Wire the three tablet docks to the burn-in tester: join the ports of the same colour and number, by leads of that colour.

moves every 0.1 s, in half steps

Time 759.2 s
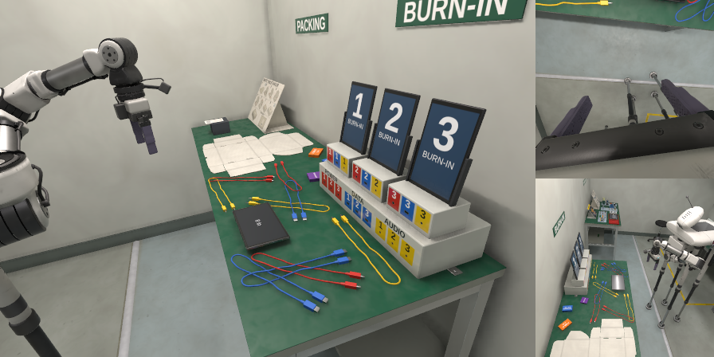C526 R411561437500600501559500419110e325528441

hold
Re505512509
Re512532523
Re519546531
Re518538525
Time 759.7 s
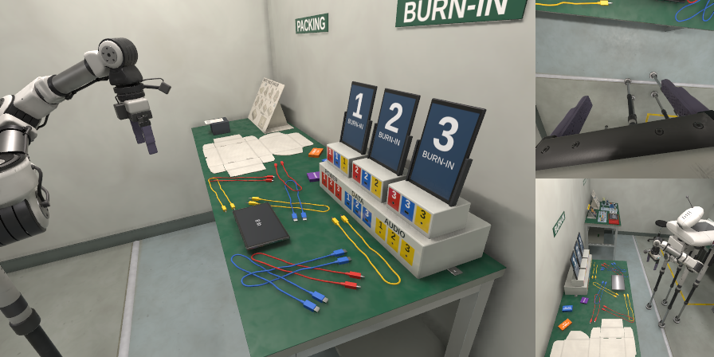C526 R411561437500600501559500419110e327534445

hold
hold
hold
B501502499
B505506495
B510512489
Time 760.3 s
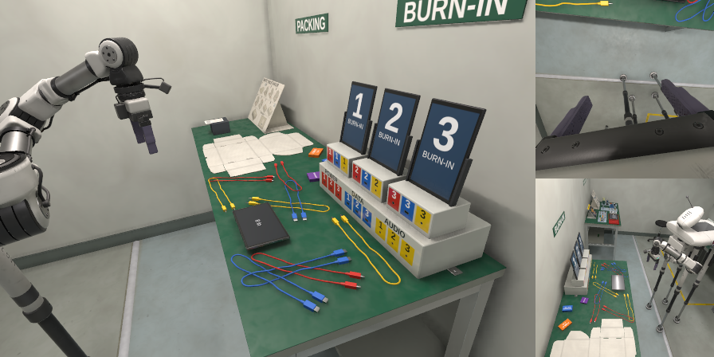C526 R411561437500600501558500419110e329536448

B516519484
B521525479
B525531475
B528535471
B531538469
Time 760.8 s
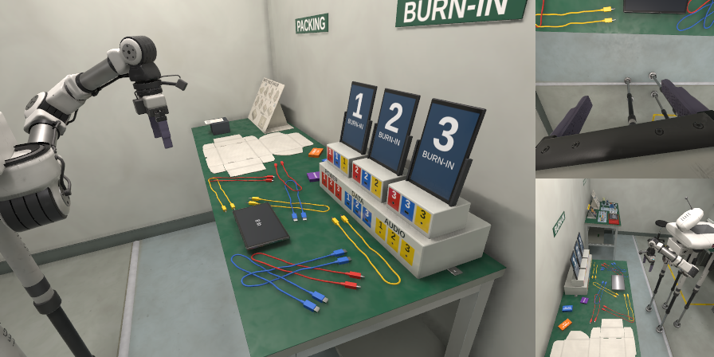C526 R421561447500600501552500414110e339536464

B533540466
B535541465
B535542464
B535541465
B534540466
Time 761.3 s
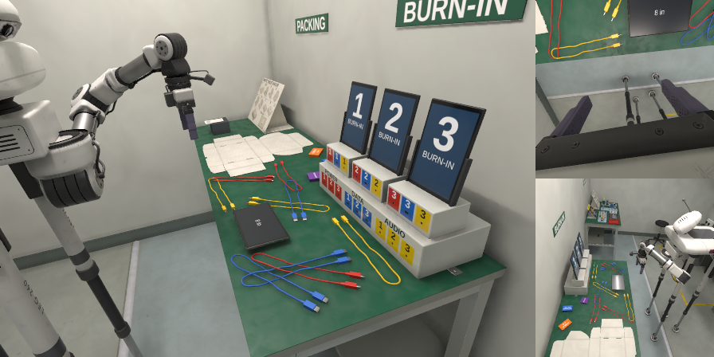C526 R436561460500600501542500409110e358536487

B532537468
B528534471
B525530475
B521525479
B516520484
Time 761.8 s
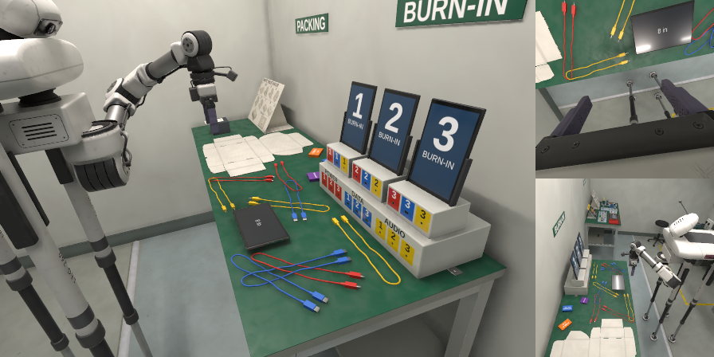C526 R452561471500600500531500405110e375536505

B510514489
B505507494
hold
hold
hold
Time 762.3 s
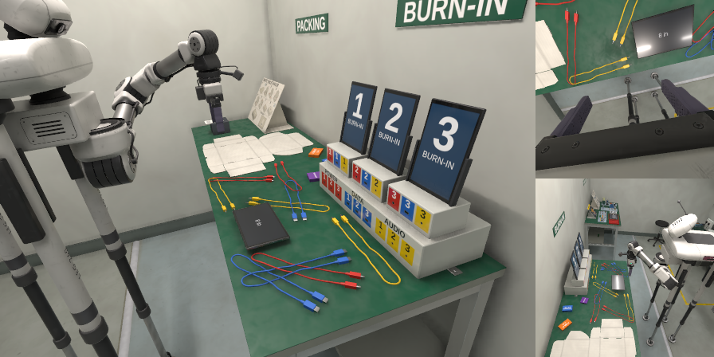C526 R455561472500600501529500404110e379536508

hold
hold
hold
hold
R501500496
R504502485496498499500
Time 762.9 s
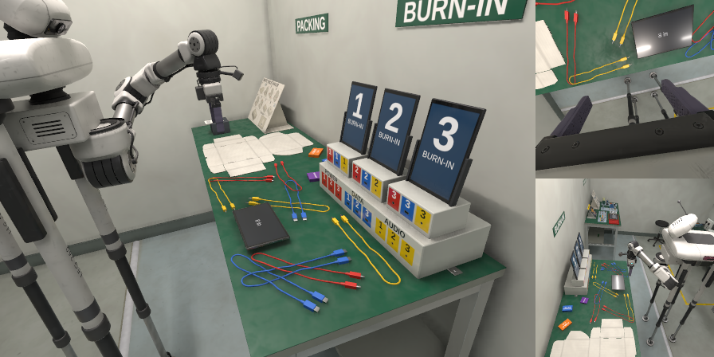C526 R455561472500600500529500404110e379536508

R509506474488494498500
R511508458483492499500e509502502
R514508445477488499500e510498500
R516508427472486500500e514500501
R517506413466482503500e519500502
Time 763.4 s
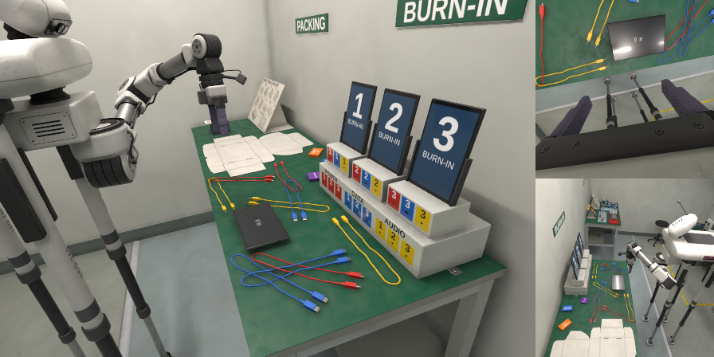C526 R458563458502598481538482409110e382536509

R516502402460476508500e523502503
R513494389454472512500e526504503
R512486378449468518500e527506504
R510476371444462527500e532506503
R508462367441458537500e534506502
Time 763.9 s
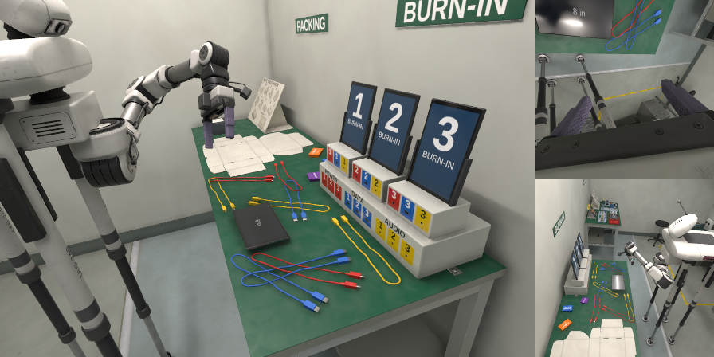C526 R462560428499581442566457439110e389536509

R507450369438454547500e534508502
R509438373436452559500e537510502
R514428379436450572500
R522422388437450583500
R534420401440450595500
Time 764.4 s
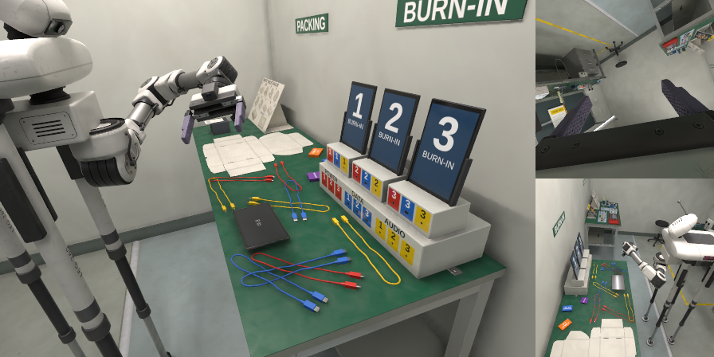C526 R466543396498536407599491494110e399537509

R547424417441450607500
R561436431442452618500
R574454444444454628500
R584478458448456633500
R591506468452456637500
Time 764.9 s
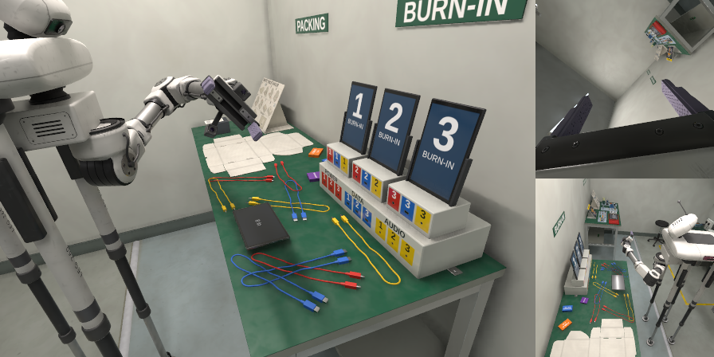C526 R484531381523497403550586509110e411538507

R592530477457456638500
R588548481459456635500
R580554485463454627500
R567554491466452617500e551496479
R553550495471450605500e547486474
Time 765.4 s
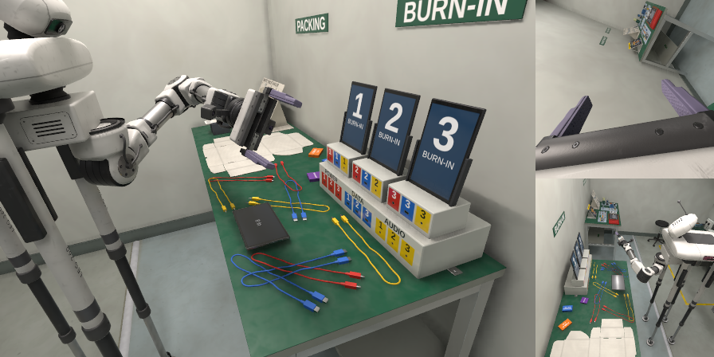C526 R504543377558512419446580473110e424538503

R541548497473450596500e546484473
R527552502476448589500e544480469
R515560510480446584500e538480472
R505568522486446577500e532482474
R499574533491444570500e529486477
